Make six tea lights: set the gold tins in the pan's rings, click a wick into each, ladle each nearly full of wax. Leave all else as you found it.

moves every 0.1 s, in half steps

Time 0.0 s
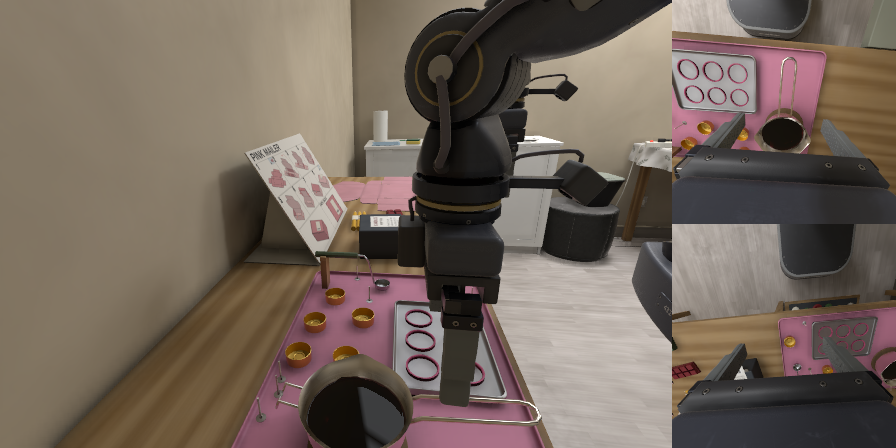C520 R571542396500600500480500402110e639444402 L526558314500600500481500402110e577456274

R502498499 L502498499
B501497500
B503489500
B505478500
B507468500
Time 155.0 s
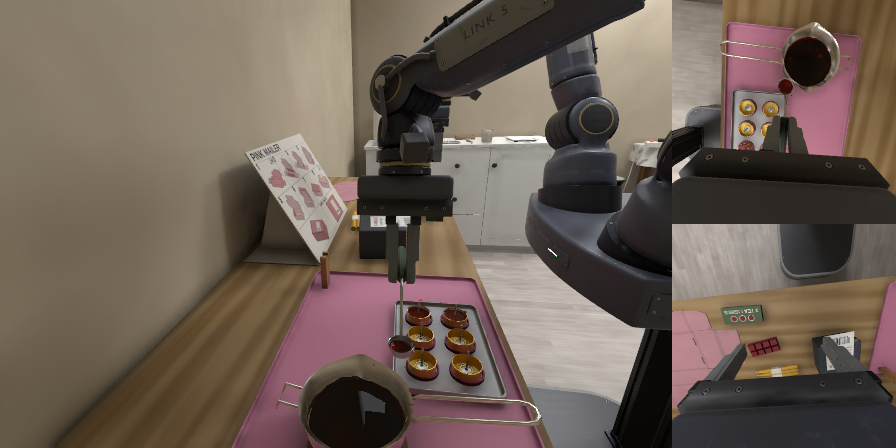C520 R568542477500600500480500402110e636444483 L522558344495596473402500518010e576470310

L563510559502500499500e497494509
L563510559e494494513
L562510558503500498500e490494518
L562512558e486496519
L563512559e481500522
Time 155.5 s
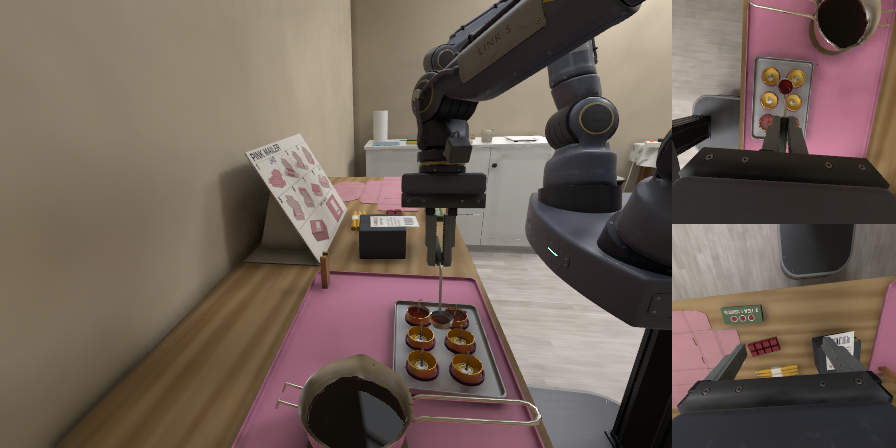C520 R568542477500600500480500402110e636444483 L540561362496597475402500518010e574469314

L557512554503500501500
L551512548504500499500
L535516527511500498500
L516520506518500495500
L503516491526500495500
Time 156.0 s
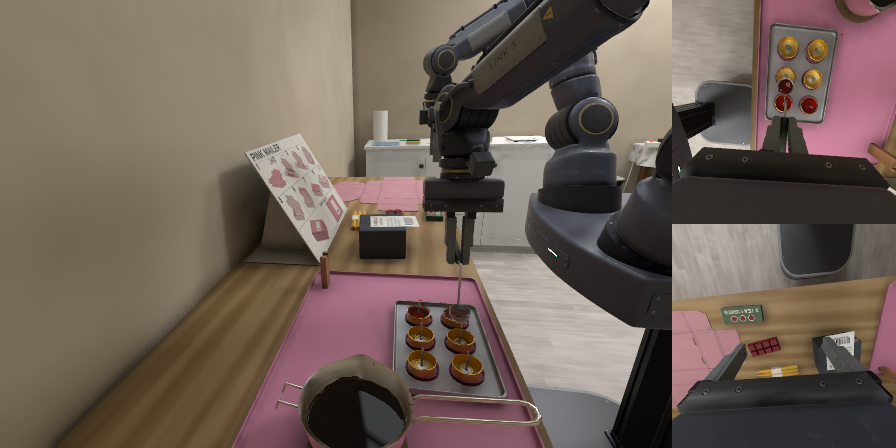C520 R568542477500600500480500402110e636444483 L549566370498599485402500518010e572470316

L499508484527500494500
L498498482530500495500
L498490479534500494500e556510437
L497486478536500493500
L496488476536500493500
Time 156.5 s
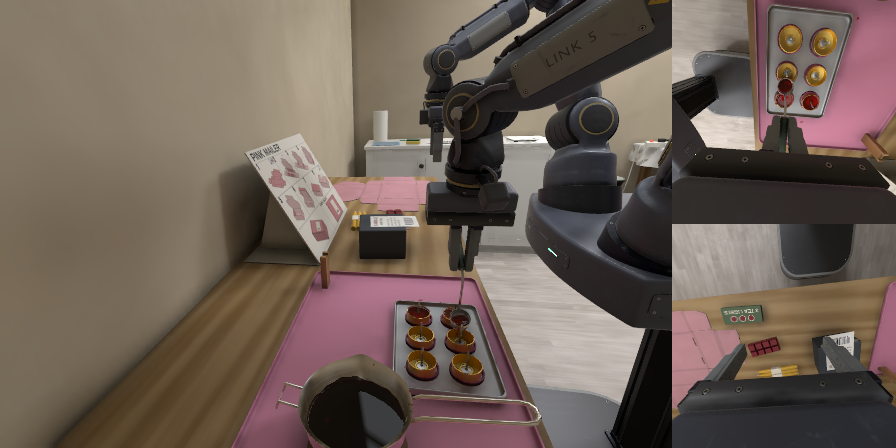C520 R568542477500600500480500402110e636445483 L548565365503599517402500518010e586472300

L496490476534500494500
L496492476533500492500
L496494476533500492500
L497496473536500493500
L498496475536500493500
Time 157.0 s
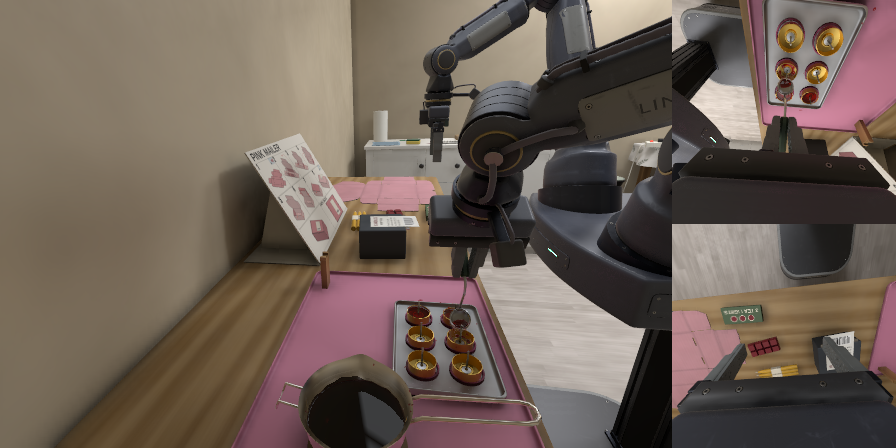C520 R568542477500600500480500402110e636445483 L546563358509587548402500518010e598484285

L497498473534500494500
L497500473534500494500
L496502476534500494500e525578465
L500504481526500495500e515566476
L501504487518500495500
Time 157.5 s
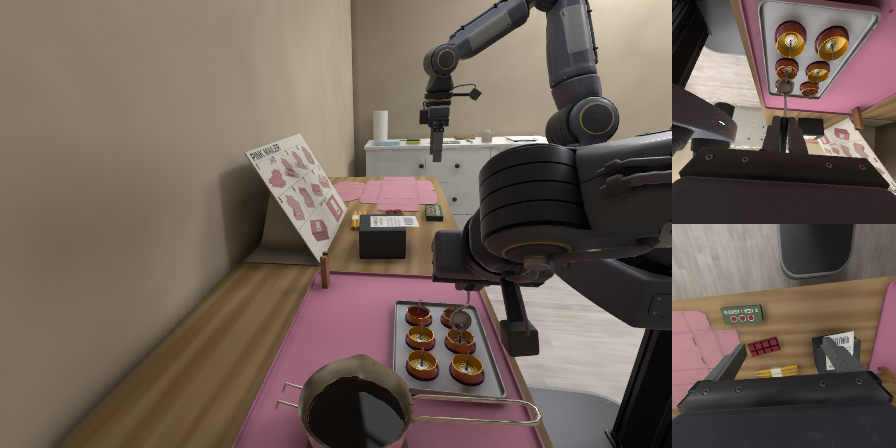C520 R568542477500600500480500402110e636444483 L545564352513570570402500518010e605503275

L501500494
L502500499503500501500
L501498502
hold
hold
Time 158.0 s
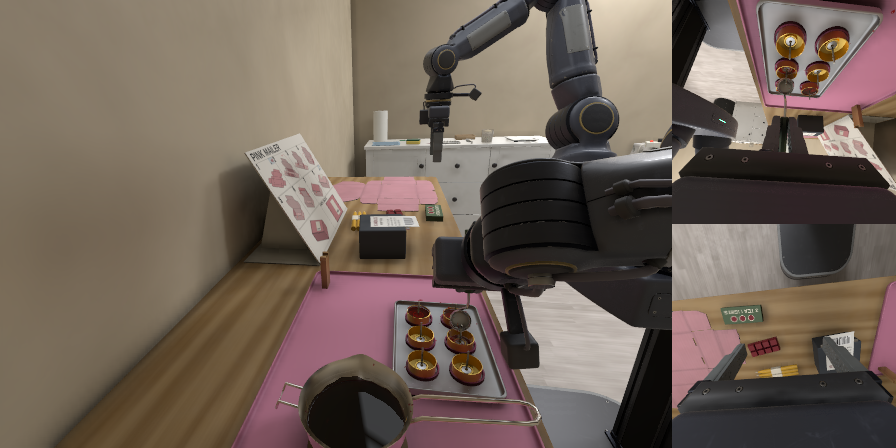C520 R568542477500600500480500402110e636444483 L545564351513567573402499518010e606506274

hold
hold
hold
hold
hold
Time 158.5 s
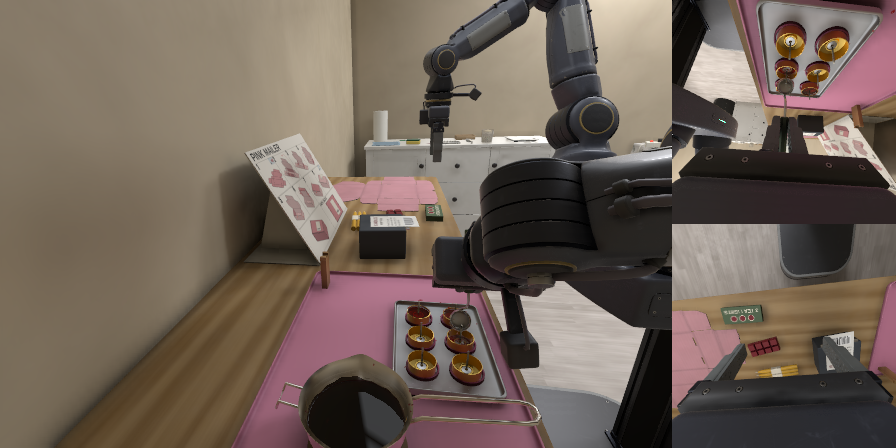C520 R568542477500600500480500402110e636444483 L545564351513567573402500518010e606506274

hold
hold
hold
hold
hold
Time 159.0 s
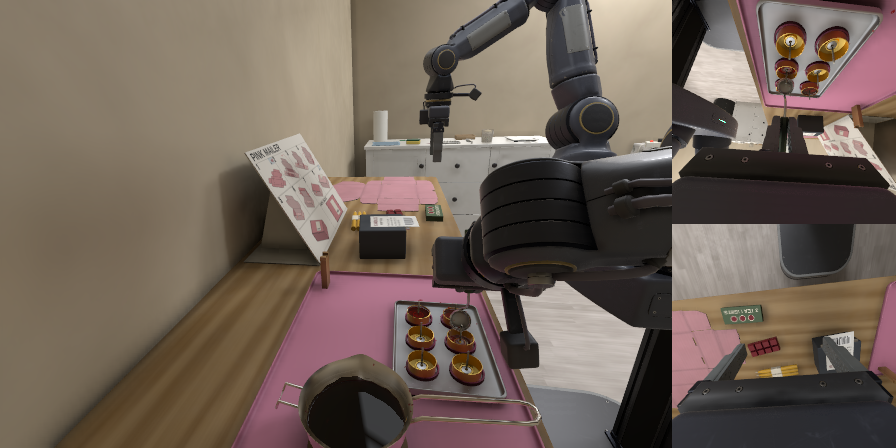C520 R568542477500600500480500402110e636444483 L545564351513567573402500518010e606506274

hold
hold
hold
hold
hold
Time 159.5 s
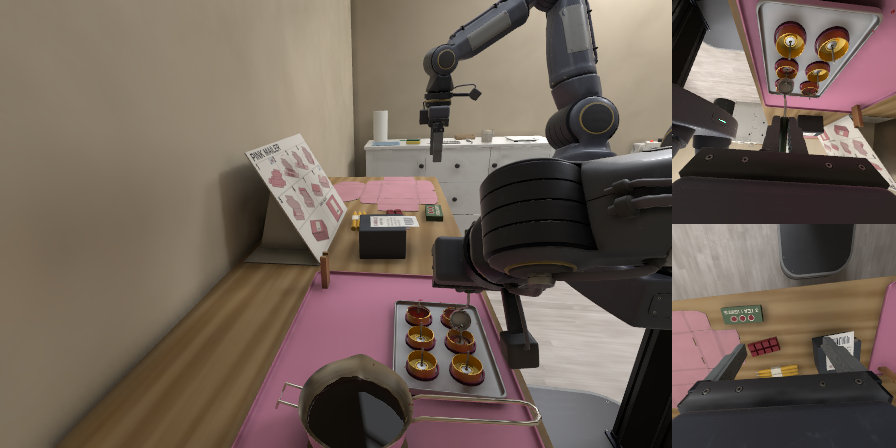C520 R568542477500600500480500402110e636444483 L545564351513567573402500518010e606506274

hold
hold
hold
L503492508491500501500
L505484516481500503500
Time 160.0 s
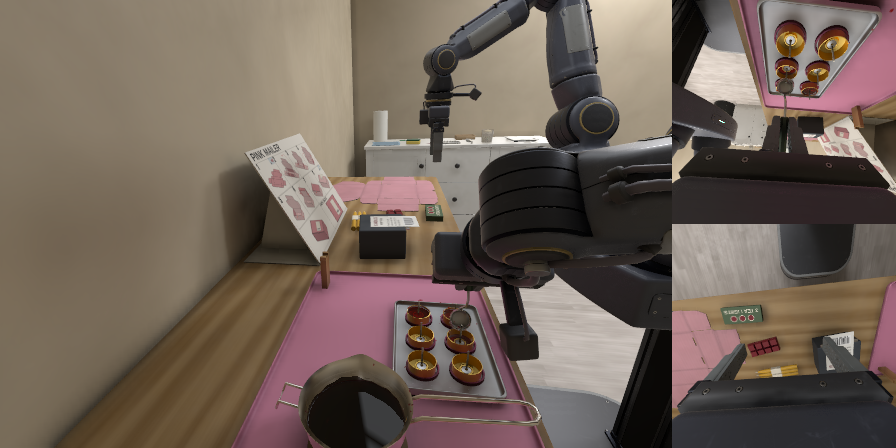C520 R568542477500600500480500402110e636444483 L545563352513570570402500518010e605504275

L505480523472500504500
L506478524467500508500
L504470521468500506500
L498464516473500506500
L477466494473502506500
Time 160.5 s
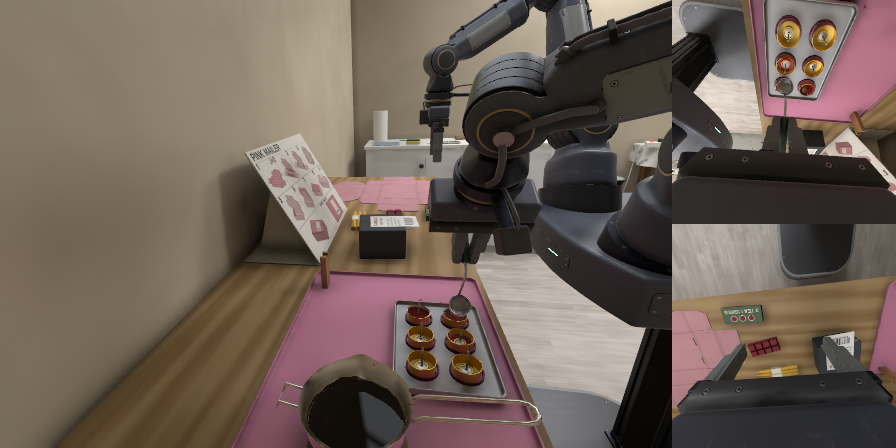C520 R568542477500600500480500402110e636444483 L545556357509588547402500518010e601484284

L455472472470500505500
L440480460468500506500
L433488456467500508500
L433496453464500507500
L433498453467500508500e454498528
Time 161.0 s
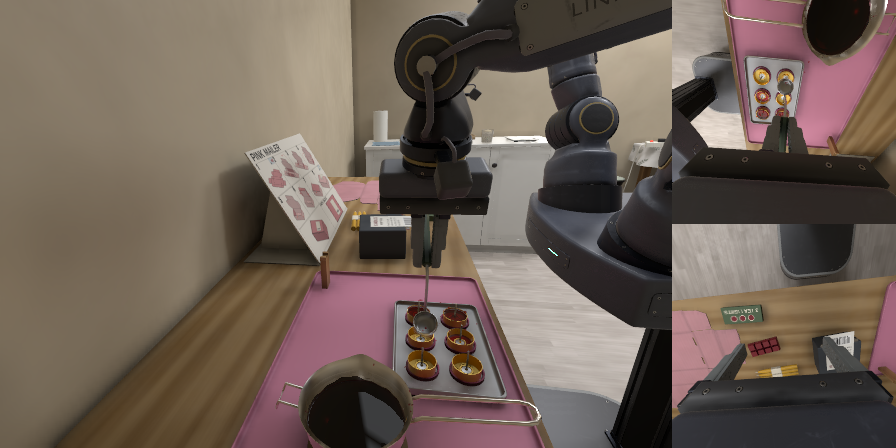C520 R568542477500600500480500402110e636444483 L529552346504598521402501518010e591475294

L432498447473500506500e457512519
L429500439479500504500e460520512
L429504436488500503500e463528505
L436510439494500502500e467532500
L451528451497500502500e470536498
